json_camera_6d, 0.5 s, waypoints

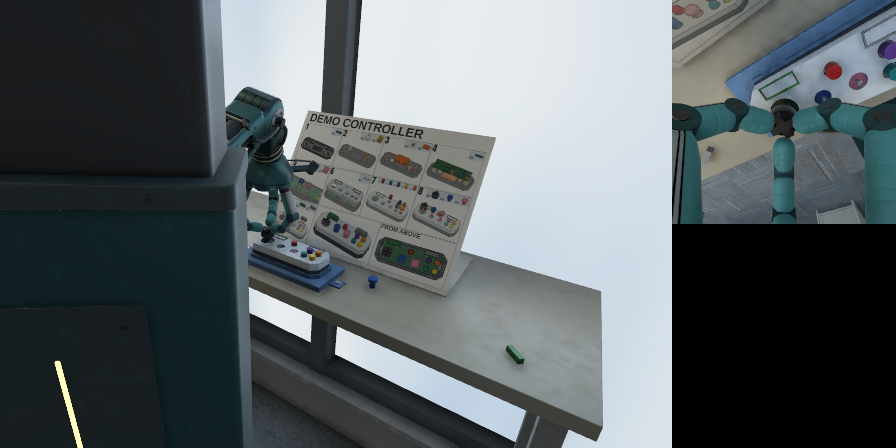R -133 12 765, -6 92 39, -5 38 -92, 19, tips 0 -18 136, 15 9 136, -16 9 136. Base. Camera 376, 6 -92 -38
{"arm": {"position": [-0.133, 0.012, 0.765], "rotation": [0.997, 0.076, -0.017, -0.045, 0.385, -0.922], "gripper": 0.019, "thumb": [0.000, -0.018, 0.136], "index": [0.015, 0.009, 0.136], "middle": [-0.016, 0.009, 0.136]}, "base": [0.000, 0.000, 0.000]}

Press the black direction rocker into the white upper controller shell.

{"arm": {"position": [-0.132, 0.019, 0.767], "rotation": [0.996, 0.082, -0.033, -0.062, 0.384, -0.921], "gripper": 0.004, "thumb": [0.000, -0.016, 0.134], "index": [0.010, 0.006, 0.133], "middle": [-0.011, 0.006, 0.133]}, "base": [0.000, 0.000, 0.000]}
